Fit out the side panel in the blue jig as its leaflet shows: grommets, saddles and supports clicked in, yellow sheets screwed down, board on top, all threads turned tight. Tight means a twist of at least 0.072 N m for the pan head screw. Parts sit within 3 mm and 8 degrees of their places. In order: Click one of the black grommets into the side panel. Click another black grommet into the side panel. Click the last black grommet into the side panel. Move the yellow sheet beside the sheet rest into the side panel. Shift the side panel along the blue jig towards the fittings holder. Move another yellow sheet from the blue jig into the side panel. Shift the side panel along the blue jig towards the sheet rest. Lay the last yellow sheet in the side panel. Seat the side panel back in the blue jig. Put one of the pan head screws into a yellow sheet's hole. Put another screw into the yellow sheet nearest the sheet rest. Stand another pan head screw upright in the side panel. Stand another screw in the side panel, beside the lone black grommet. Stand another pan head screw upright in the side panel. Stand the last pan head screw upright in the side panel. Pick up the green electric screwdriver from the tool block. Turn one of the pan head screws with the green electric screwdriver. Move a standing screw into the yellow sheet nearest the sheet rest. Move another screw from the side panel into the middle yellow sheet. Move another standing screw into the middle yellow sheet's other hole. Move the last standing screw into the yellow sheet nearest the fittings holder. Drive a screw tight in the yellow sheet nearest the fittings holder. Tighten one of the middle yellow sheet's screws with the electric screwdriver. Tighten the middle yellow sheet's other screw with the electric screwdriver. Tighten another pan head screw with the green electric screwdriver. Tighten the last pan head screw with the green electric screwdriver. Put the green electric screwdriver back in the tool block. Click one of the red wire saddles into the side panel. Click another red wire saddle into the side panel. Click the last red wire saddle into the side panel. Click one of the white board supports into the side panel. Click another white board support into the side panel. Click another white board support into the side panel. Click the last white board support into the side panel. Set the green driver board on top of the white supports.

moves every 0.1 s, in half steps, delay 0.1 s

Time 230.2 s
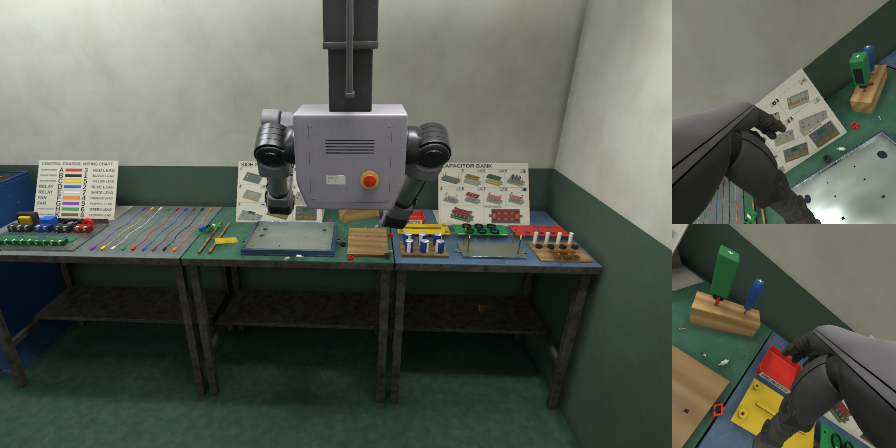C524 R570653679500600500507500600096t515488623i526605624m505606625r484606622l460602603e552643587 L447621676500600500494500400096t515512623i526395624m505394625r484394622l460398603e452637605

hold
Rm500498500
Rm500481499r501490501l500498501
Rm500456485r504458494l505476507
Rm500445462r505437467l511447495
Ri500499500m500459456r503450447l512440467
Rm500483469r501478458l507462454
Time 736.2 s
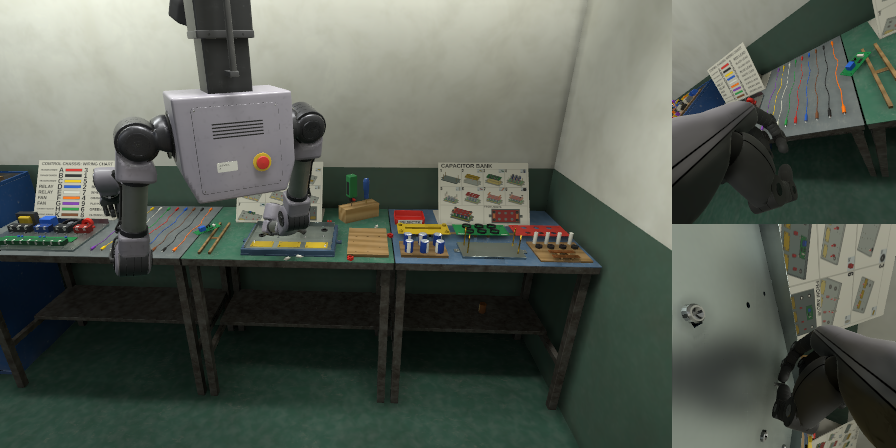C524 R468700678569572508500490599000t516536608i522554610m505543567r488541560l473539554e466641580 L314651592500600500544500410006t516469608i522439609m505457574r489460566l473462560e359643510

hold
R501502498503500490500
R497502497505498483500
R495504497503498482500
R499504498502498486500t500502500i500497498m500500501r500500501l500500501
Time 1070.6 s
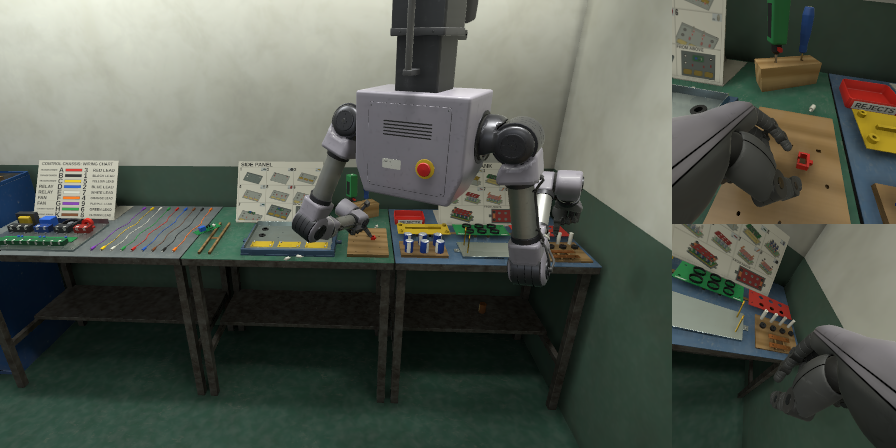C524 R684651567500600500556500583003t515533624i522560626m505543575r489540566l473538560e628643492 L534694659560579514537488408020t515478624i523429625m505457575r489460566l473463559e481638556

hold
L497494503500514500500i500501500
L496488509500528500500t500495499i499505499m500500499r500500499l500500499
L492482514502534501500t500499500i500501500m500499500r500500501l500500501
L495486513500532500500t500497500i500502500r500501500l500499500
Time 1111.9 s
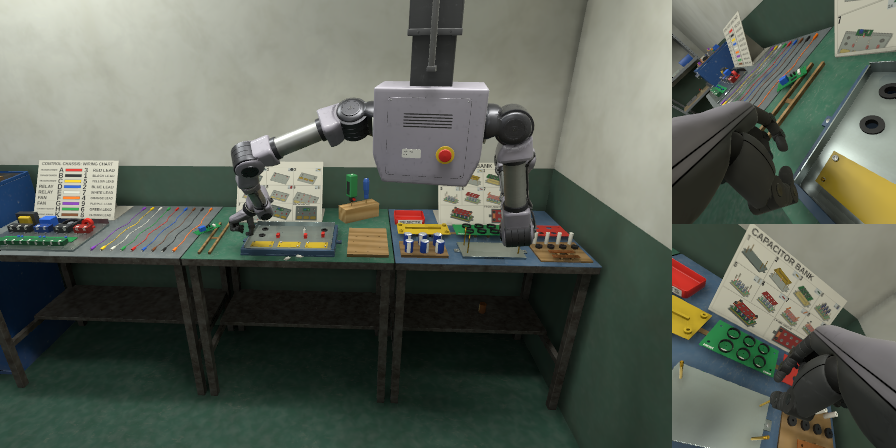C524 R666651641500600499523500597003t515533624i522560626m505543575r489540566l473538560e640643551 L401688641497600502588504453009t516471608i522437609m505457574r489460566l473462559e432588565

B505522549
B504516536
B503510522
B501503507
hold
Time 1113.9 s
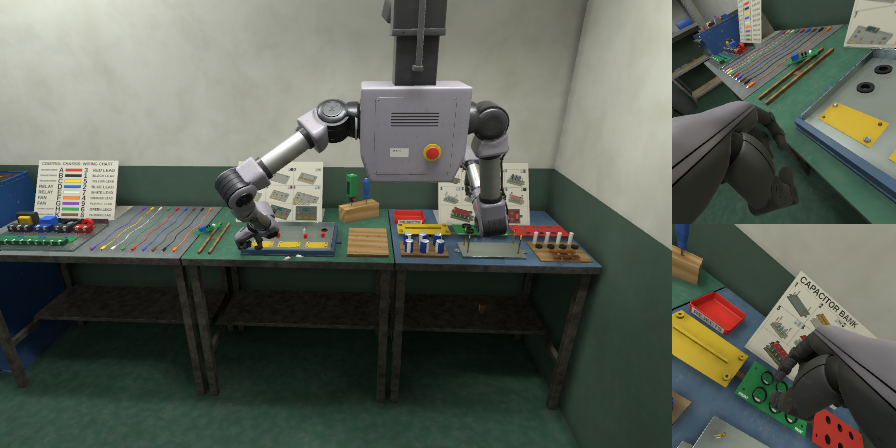C524 R639651661500600500506500600003t515533624i522560626m505543575r489540566l473538560e629643568 L422692620513597521591497459011t516472608i523435609m505457574r489460566l473462559e433601530

L598510505515508489500
L592512503513506489500
L569524504511504490500
L541530502505504495500
L516520500
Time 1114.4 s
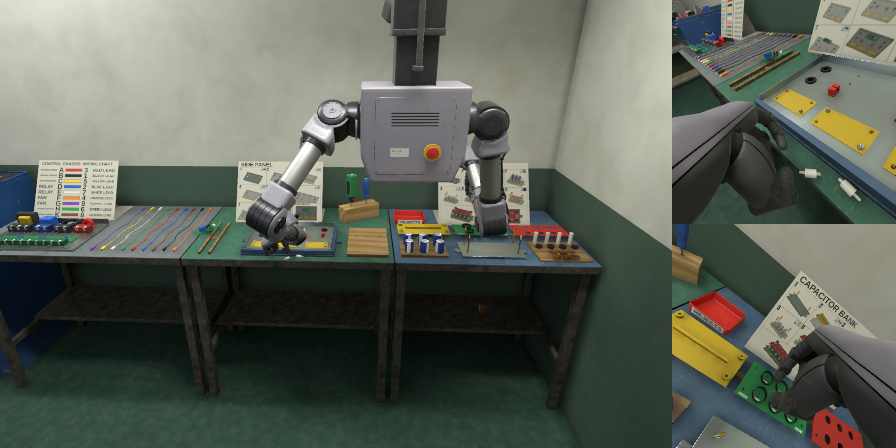C524 R639651661500600500506500600003t515533624i522560626m505543575r489540566l473538560e629643568 L447696621524592531588493453011t516472608i523435609m505457574r489460566l473462559e455618520

L504506501501500498500
L498500499
hold
L500502500
L501508511
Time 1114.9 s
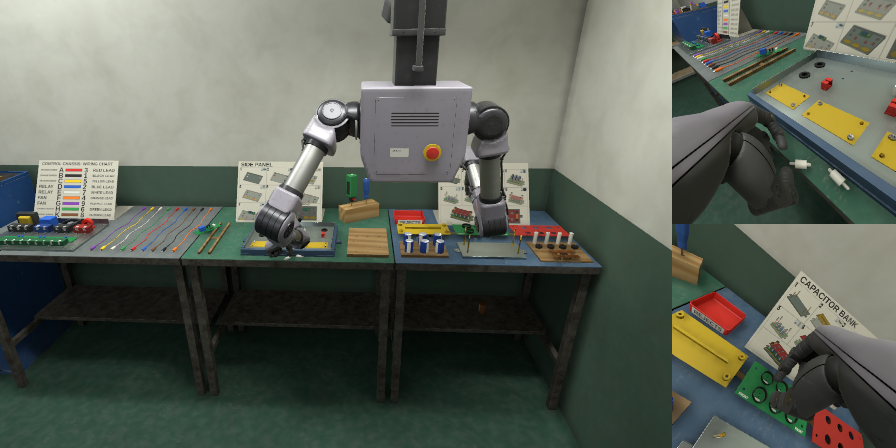C524 R639651661500600500506500600003t515533624i522560626m505543575r489540566l473538560e629643568 L449699622525591532588493452011t516472608i523435609m505457574r489460566l473462559e459620520

L503514519
L505518522502500501500
L504518518
L501518511
L501518504
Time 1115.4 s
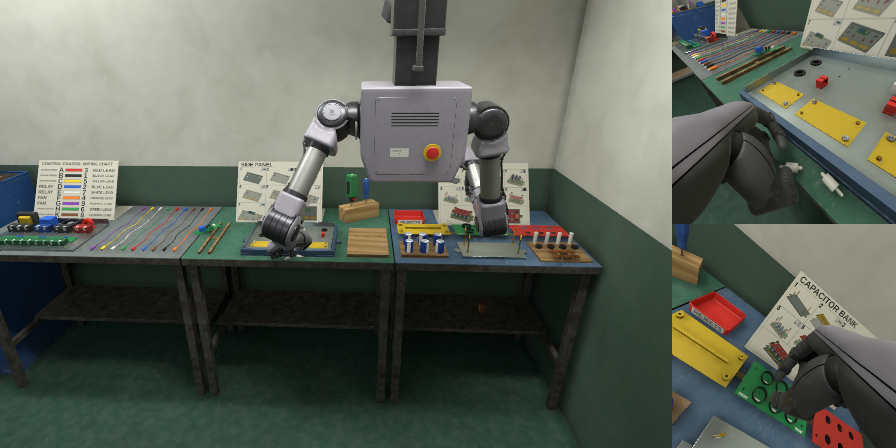C524 R639651661500600500506500600003t515533624i522560626m505543575r489540566l473538560e629643568 L450703626525591532588493452011t516472608i523435609m505457574r489460566l473462559e463625523

hold
L501504498
hold
hold
L500506500
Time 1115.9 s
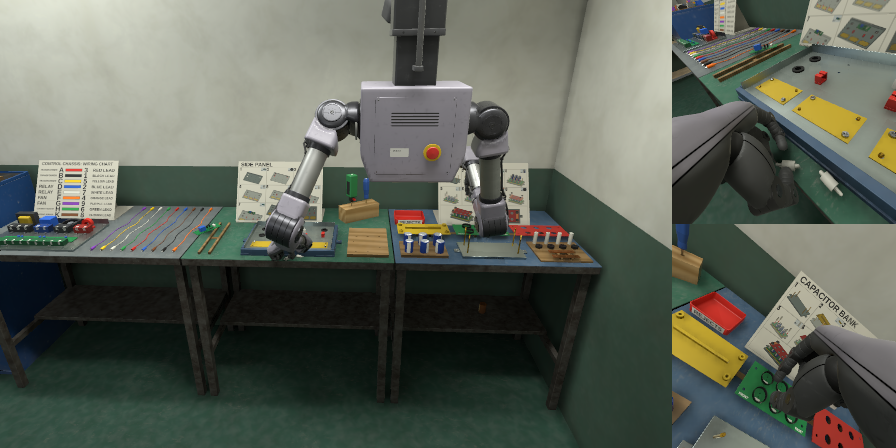C524 R639651661500600500506500600003t515533624i522560626m505543575r489540566l473538560e629643568 L450705626525591532588493452011t516472608i523435609m505457574r489460566l473462559e464627524

L499512502
L501514502
L500514500
L500508500
hold
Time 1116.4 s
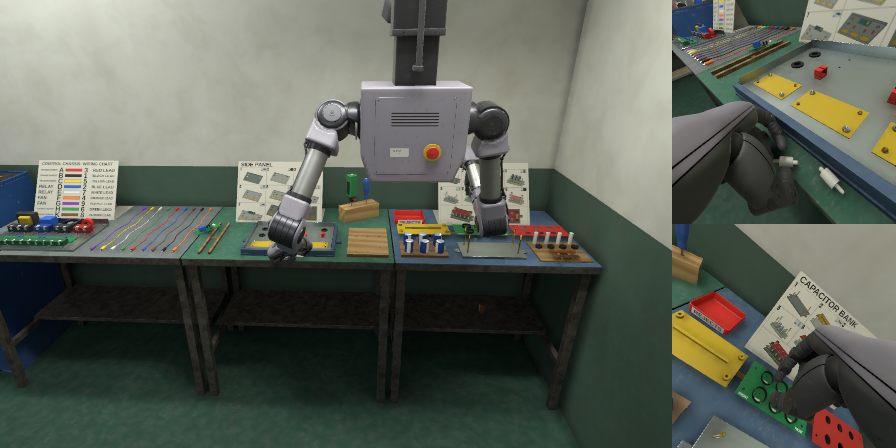C524 R639651661500600500506500600003t515533624i522560626m505543575r489540566l473538560e629643568 L450708626525591532588493452011t516472608i523435609m505457574r489460566l473462559e466628525

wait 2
L500502500t500498500i500501500
Lt500495500i500505500
hold
Li500504500
Li500504500
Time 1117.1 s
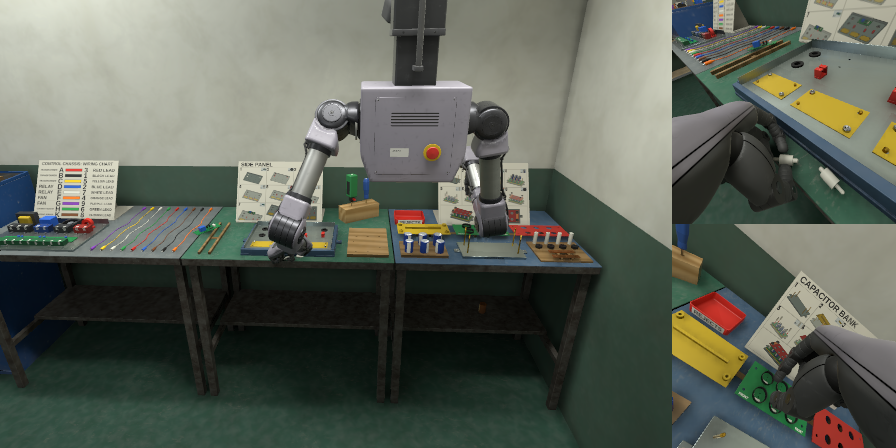C524 R639651661500600500506500600003t515533624i522560626m505543575r489540566l473538560e629643568 L450708627525591533588493452005t516468608i522438609m505457574r489460566l473462559e466628525

Li500504500
Lt500498500i500504500
Lt500497500i500504500
Lt500501500i500500501
Lt500498499i500502499m500500499r500500499
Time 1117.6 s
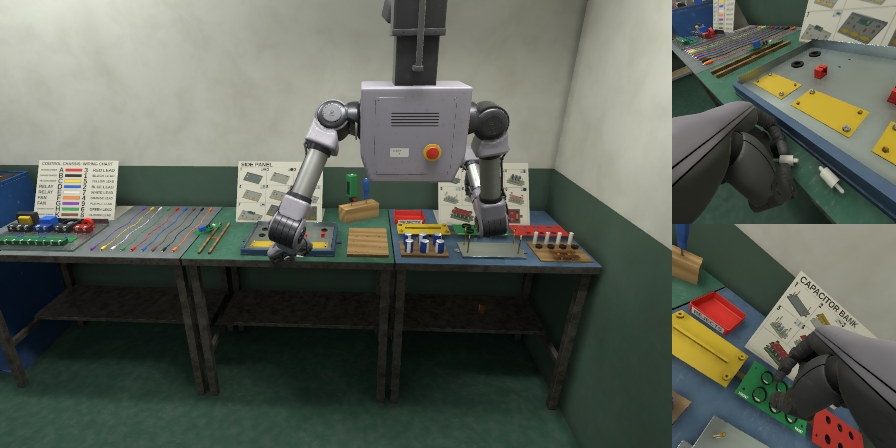C524 R639651661500600500506500600003t515533624i522560626m505543575r489540566l473538560e629643568 L450708627525591532588493452002t516467608i522444610m505457574r489460566l473462559e466628525

Lt501496498i500504497m500500497r500500497l500500497
Li500503498
L500500500t501495499i500504498m500500497r500500497
Lt500495499m500500497r500500497l500500498
Lm500500497l500500498
Lm500500497r500500497l500500498
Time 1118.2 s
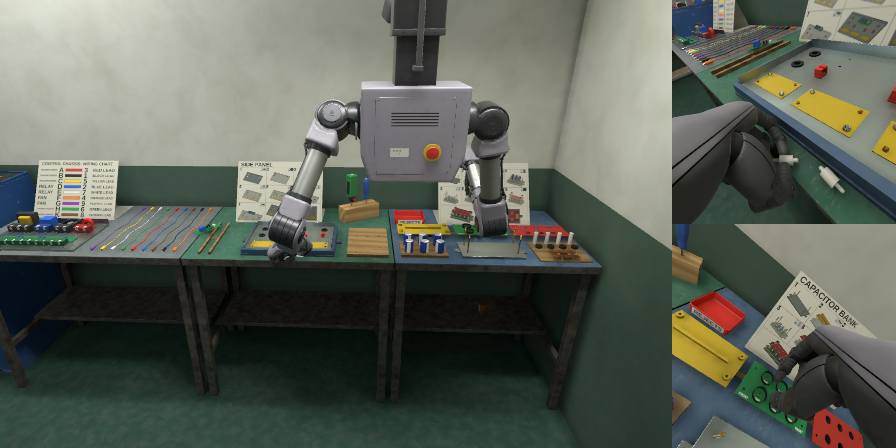C524 R639651661500600500506500600003t515533624i522560626m505543575r489540566l473538560e629643568 L450708626525591532588493452001t516466608i522444609m505457570r489460562l473462556e466628525

Lm500500497l500499498
Lm500500497r500499497l500499498
hold
Lt501494498i500505498m500499498r500499498l500499498
L500494500t501492497i499507497m500499498r500499499
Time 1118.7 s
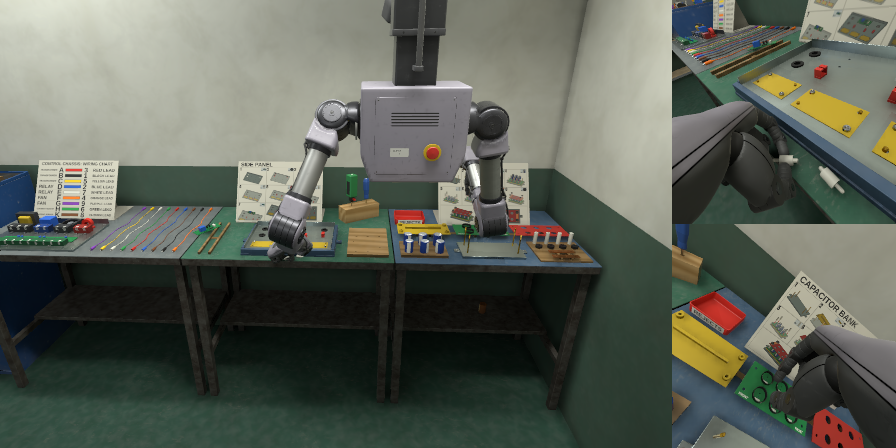C524 R639651661500600500506500600003t515533624i522560626m505543575r489540566l473538560e629643568 L450708627525591532588493452001t515466608i522444609m505457565r488459557l473461553e466628525

L500486500r500499499l500499499
L498478499t501491496i499507496m500499499r500499499l500499499
L500472500r500499499
L500468506i499507496
L501468513
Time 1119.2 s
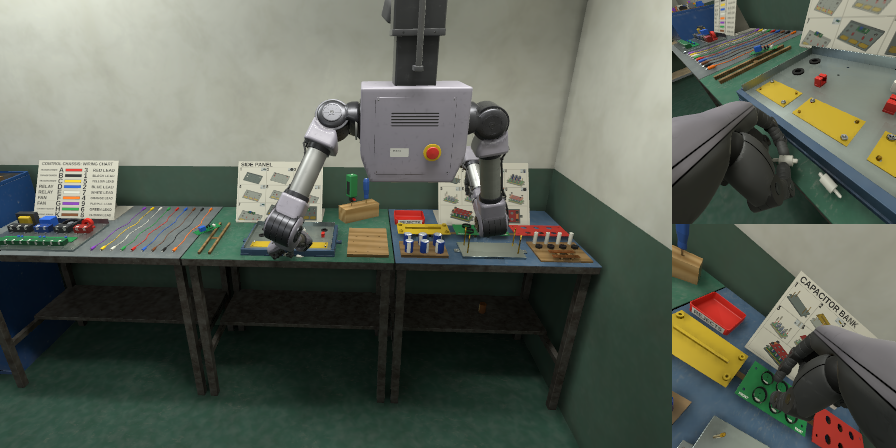C524 R639651661500600500506500600003t515533624i522560626m505543575r489540566l473538560e629643568 L450703626525591532588493452000t514465608i522445609m505455563r488457556l472460551e464626524

L503472530
L503478544
L503482550
L502482546
L501488527
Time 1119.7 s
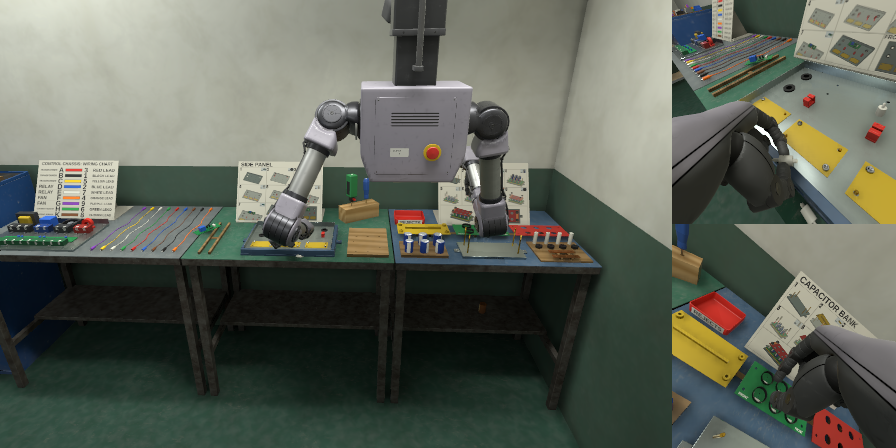C524 R639651661500600500506500600003t515533624i522560626m505543575r489540566l473538560e629643568 L451696637525591533587493452000t514465608i522445609m505455563r488457556l472460551e462628529

hold
hold
hold
L497490518493504513500
L492480537483508525500
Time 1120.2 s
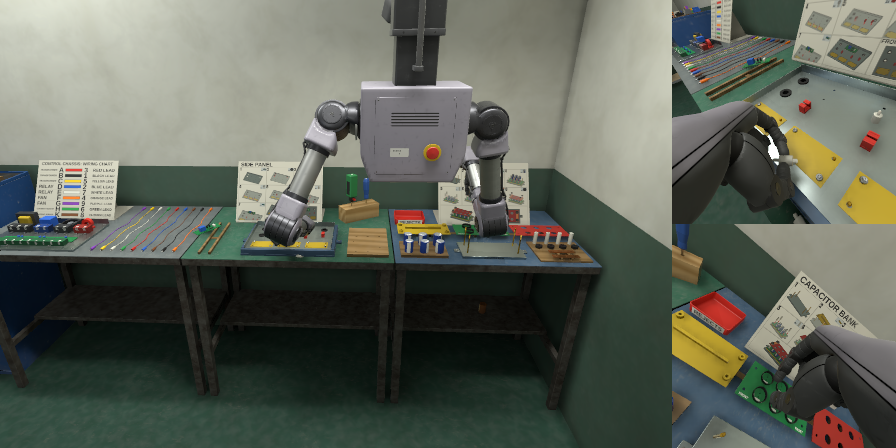C524 R639651661500600500506500600003t515533624i522560626m505543575r489540566l473538560e629643568 L451695639524592531587494452000t514465608i522445609m505455563r488457556l472460551e462630532

L492476547478510529500
L490480545477508531500
L491486541477508531500
L493488542478508529500t503491497
L491490543477508531500
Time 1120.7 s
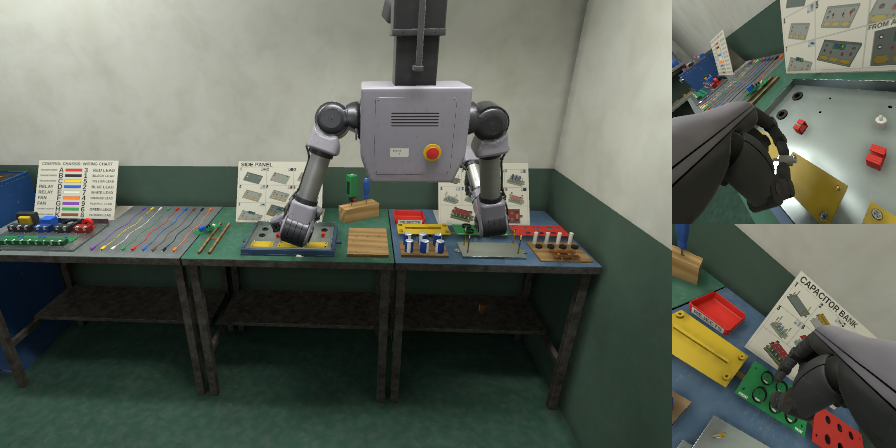C524 R639651661500600500506500600003t515533624i522560626m505543575r489540566l473538560e629643568 L447690650499599511583507444000t514465608i522445609m505455563r488457556l472460551e471638547

L491494543477508531500
L491496541478510529500
L491496541480510530500
L491498541479508532500
L493502542480508530500
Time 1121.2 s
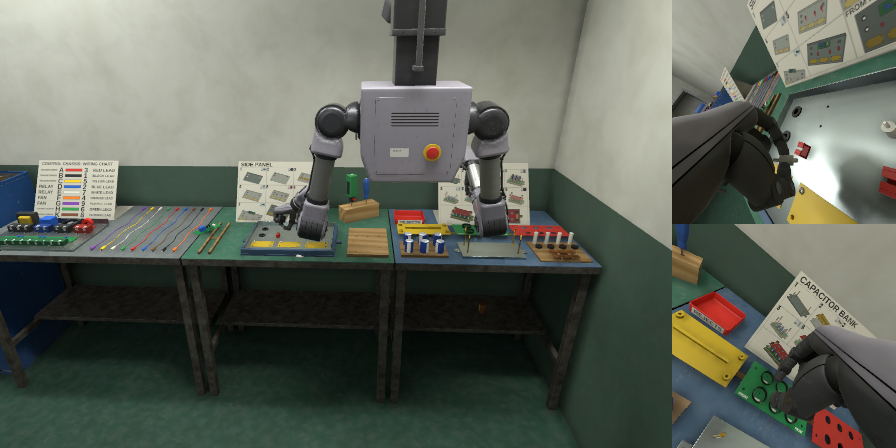C524 R639651661500600500506500600003t515533624i522560626m505543575r489540566l473538560e629643568 L444688661470595491574517435000t515465608i522445609m505455563r488457556l472460551e482643566

L491504543480508530500
L489506543477510531500
L491508541478510529500
L491512541480508530500
L490518539480508530500
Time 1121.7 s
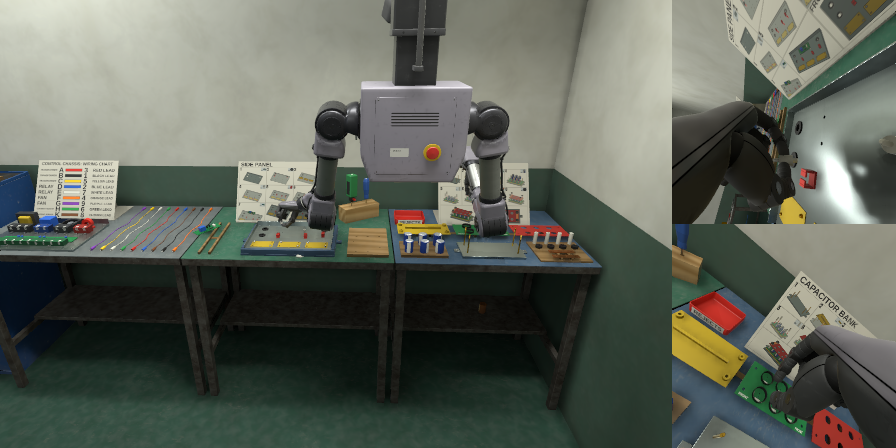C524 R639651661500600500506500600003t515533624i522560626m505543575r489540566l473538560e629643568 L440689672444579476563522425000t515465608i522445609m505455563r488457556l472460551e489643583

L492524537480510528500
L495532526487506519500
L497538512494504509500
L497526503t503491495i499507497
L498510499
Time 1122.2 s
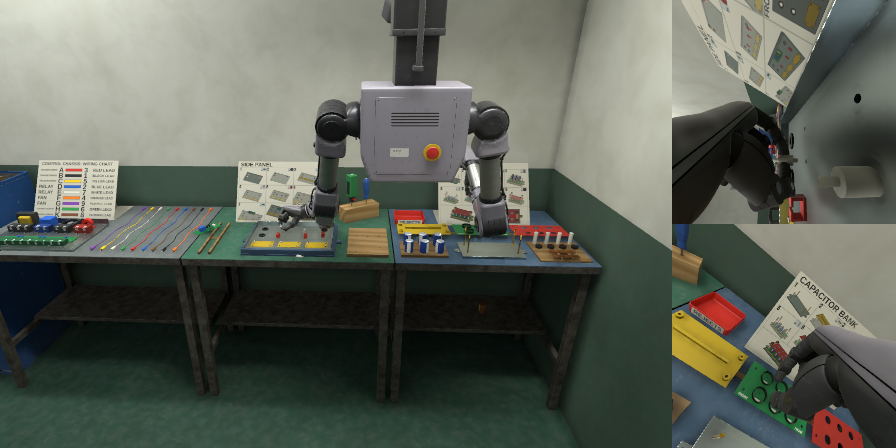C524 R639651661500600500506500600003t515533624i522560626m505543575r489540566l473538560e629643568 L438696679429564471554523419000t515465608i522445609m505455563r488457556l472460551e492638599

hold
hold
L501504498500498500500
L501508496
L501508498
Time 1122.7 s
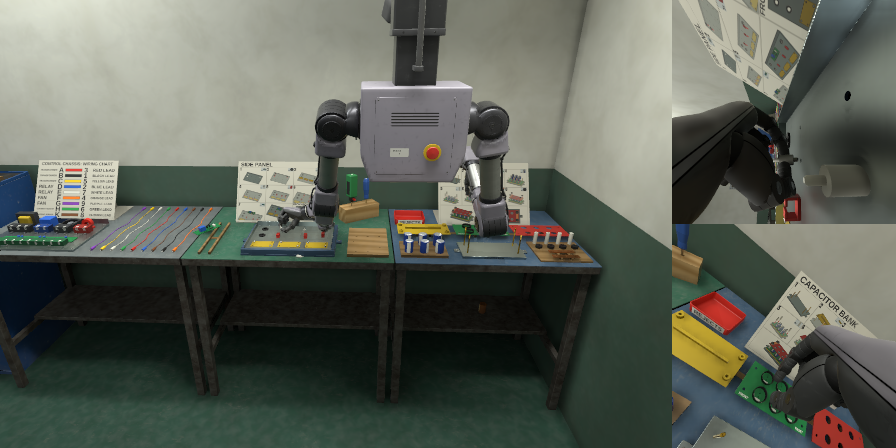C524 R639651661500600500506500600003t515533624i522560626m505543575r489540566l473538560e629643568 L438698679429564470554523419000t516465608i522445610m505455563r488457556l472460551e492637600

L498506499
L496502501
L494502500
L498502499
L500502500
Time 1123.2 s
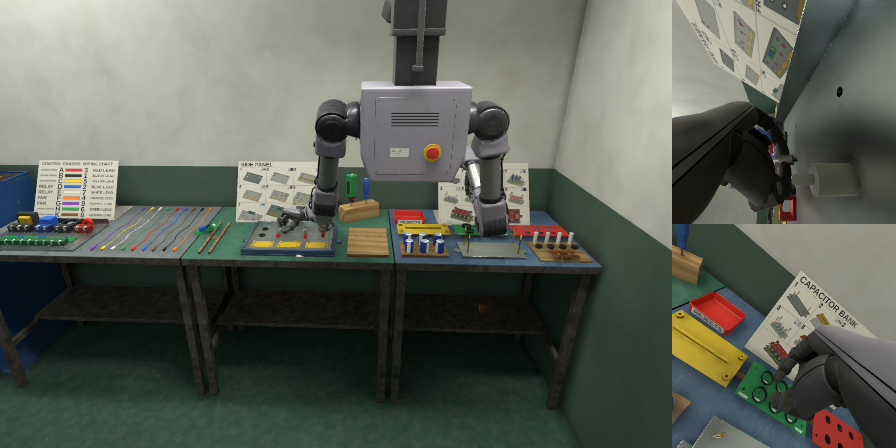C524 R639651661500600500506500600003t515533624i522560626m505543575r489540566l473538560e629643568 L437699678429564470555523419000t516465608i522445610m505455563r488457556l472460551e492637600

L504502501499500502500
L508502500t502493497i499507497
L510502501t502494497i499505497
L510502501t502496498i500503499
Lt502495497i500504498r500500501l500500501
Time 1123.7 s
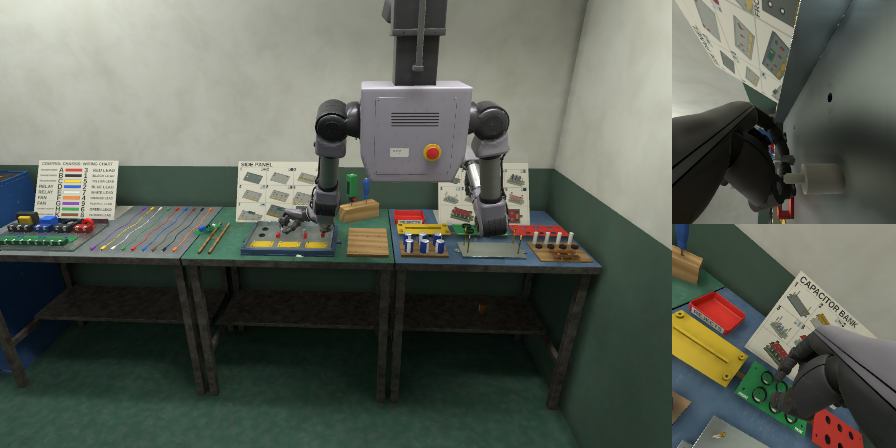C524 R639651661500600500506500600003t515533624i522560626m505543575r489540566l473538560e629643568 L439699679429563470554523419001t516465608i522444610m505455563r488457556l472460551e493637601

Lt502494497i500505498
hold
Li500506497r500500499
Lt501495498i499505498r500500499l500500499
Lt501498499i500502499r500500499l500500499
Lt500501500i500499500r500500501l500500501
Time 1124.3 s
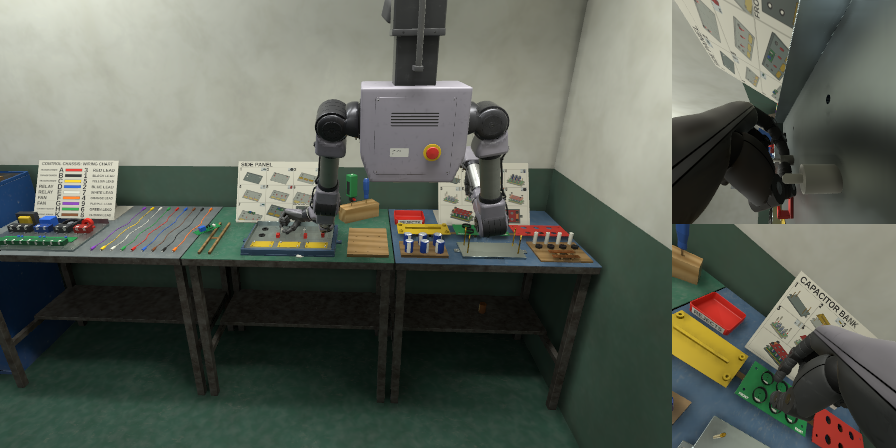C524 R639651661500600500506500600003t515533624i522560626m505543575r489540566l473538560e629643568 L439699679429563470554523419001t516466608i522444610m505455563r488457556l472460551e493637601

Ll500500501
Lt500501500i500499500
L501500498t500501500i500499500
Lt500503500i500497500
Lt500505500i501493499m500501503r500501502l500501502
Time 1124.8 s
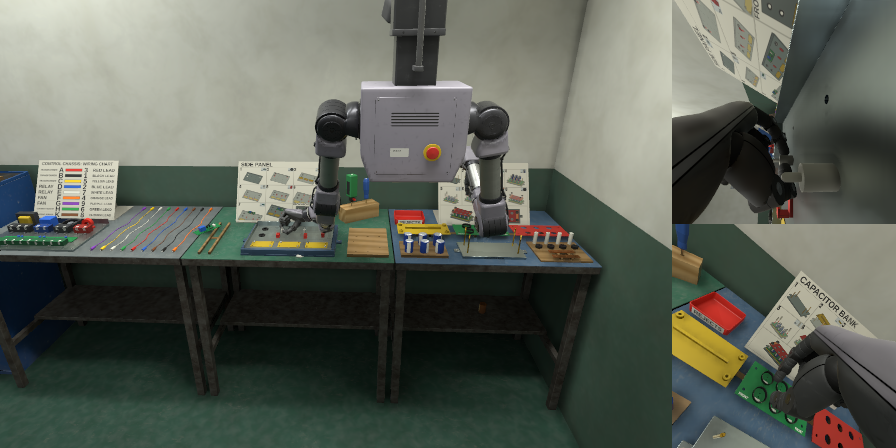C524 R639651661500600500506500600003t515533624i522560626m505543575r489540566l473538560e629643568 L439699678429564470554523419003t516467608i522442610m505455563r488457557l472460552e493637601

Lt500504500m500500506r500501505l500501504
Lt500502500i500497500m500500506r500501505l500501505
Lm500500506r500501505l500501504
Lm500501505r500501504l500501503
L500500500m500501504r500501504l500501502
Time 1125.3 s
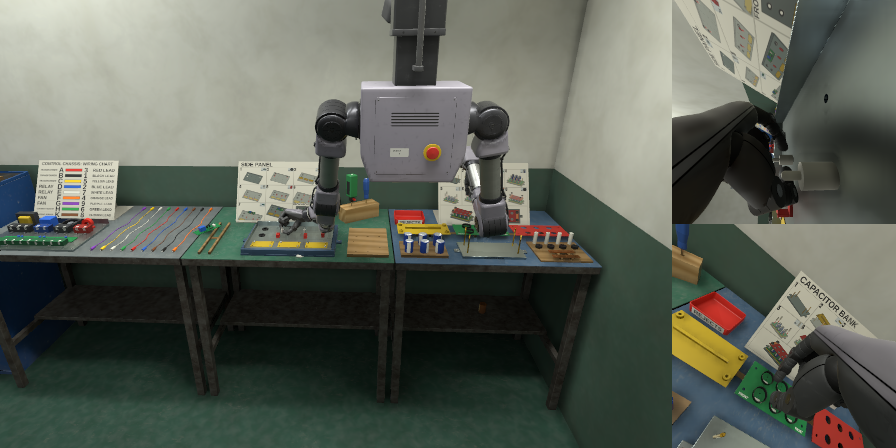C524 R639651661500600500506500600003t515533624i522560626m505543575r489540566l473538560e629643568 L439699678429563470554523419010t516471608i522436610m505455570r489459562l473461557e493637601

hold
hold
Lm500500501l500500501
L500500500501500498500
L500500500505500487500
L498498499512500476500
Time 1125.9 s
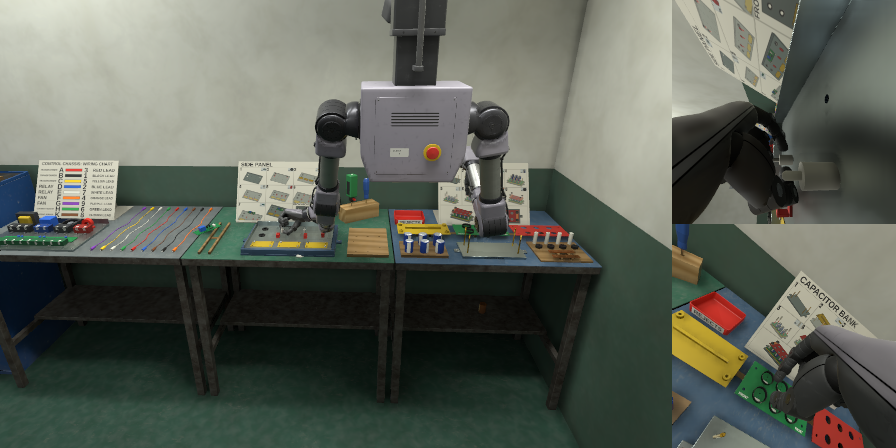C524 R639651661500600500506500600003t515533624i522560626m505543575r489540566l473538560e629643568 L440699678430565471555522419010t516471608i522436610m505456574r489460566l473462560e493637600

L497498497514500471500
L497498497514500471500
L498498499514500471500
L498498499514500471500
L496498501514500471500
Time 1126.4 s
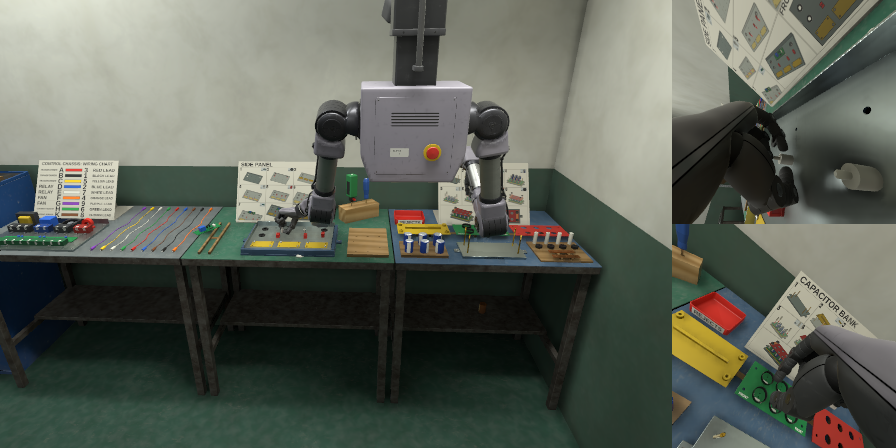C524 R639651661500600500506500600003t515533624i522560626m505543575r489540566l473538560e629643568 L440700678451585481560517422010t516471608i522436610m505456574r489460566l473462560e489640592

L496500499514498471500
L496500499513498473500
L498500499516500471500
L496500499516500471500
L496500499514500471500
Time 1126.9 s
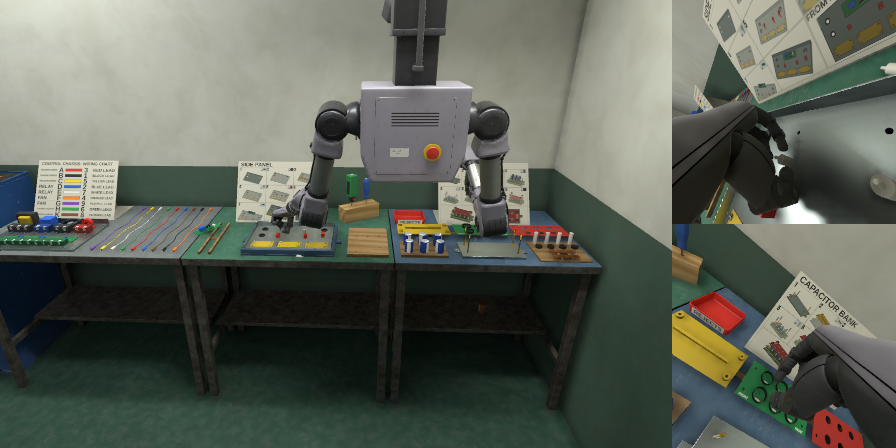C524 R639651661500600500506500600003t515533624i522560626m505543575r489540566l473538560e629643568 L440700679477597493565510424010t516471608i522436610m505456574r489460566l473462560e482641585

L496502499514500471500
L496500499513500473500
L499500498508500484500
hold
hold
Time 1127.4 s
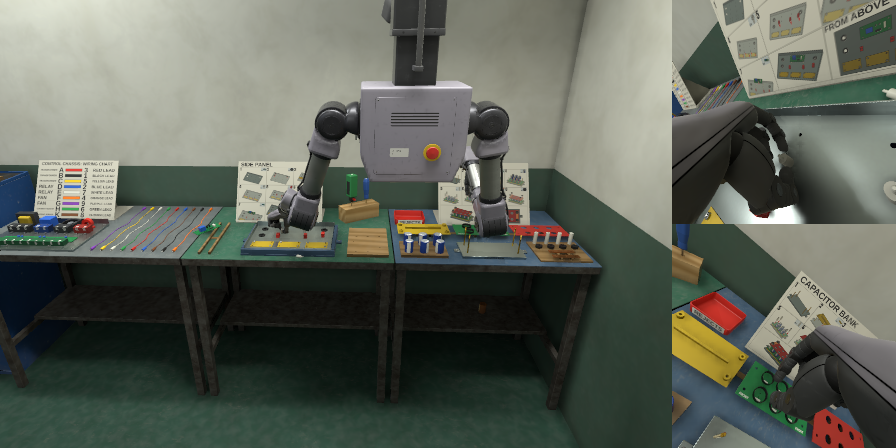C524 R639651661500600500506500600003t515533624i522560626m505543575r489540566l473538560e629643568 L440701679498600504566504425010t516471608i522436610m505456574r489460566l473462560e474640579

Lt500498500i500502500
Lt500495500i500505500
Li500505499
Li500505499
Lt500498500i500505500
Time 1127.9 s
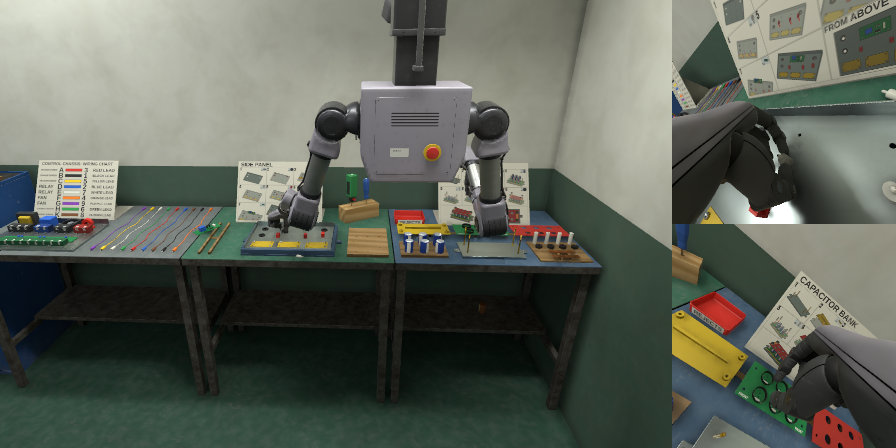C524 R639651661500600500506500600003t515533624i522560626m505543575r489540566l473538560e629643568 L440701679498600504566504425003t516467608i522441609m505456574r489460566l473462560e474640579

Lt500498500i500505500
Lt500498498i500503498
Lt501490494i499509493m500500497r500500497l500500498
Lt503483490i499515488
Lt504482490i499517488m500500497r500500497l500500497
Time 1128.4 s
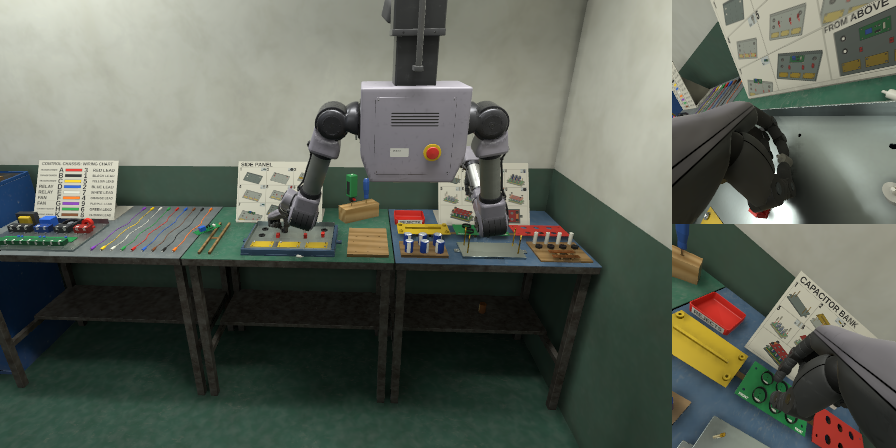C524 R639651661500600500506500600003t515533624i522560626m505543575r489540566l473538560e629643568 L440701679498600504566504425000t515465607i522444609m505456573r489460565l473462559e474640579

Lt504480490i499519487m500500497r500500497
Lt503484493i499515491m500500497l500500498
Lt502489496i499511494m500500497r500500497l500500498
Lt502492497i499509495m500500497r500500497l500500498
Lt503492496m500500497l500500498
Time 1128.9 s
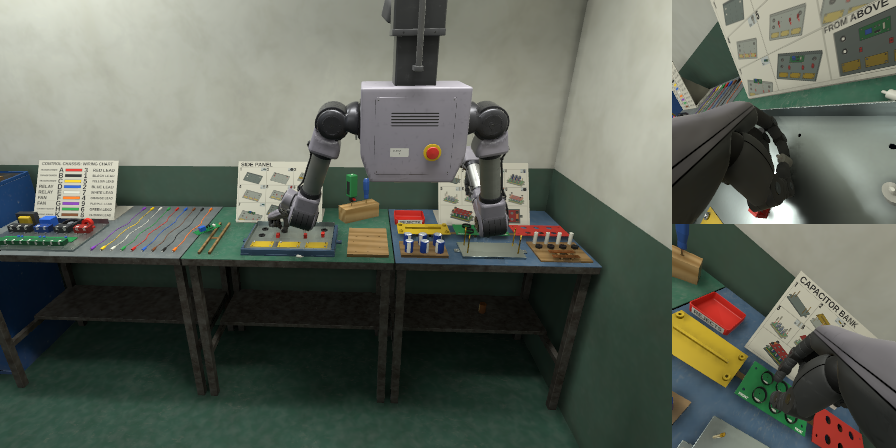C524 R639651661500600500506500600003t515533624i522560626m505543575r489540566l473538560e629643568 L440700679498600504566504425000t514465608i522444610m505456569r489460561l473462556e474640579

Lm500500497r500499497l500499498
hold
Lm500499497l500499498
Lr500499499l500499498
hold
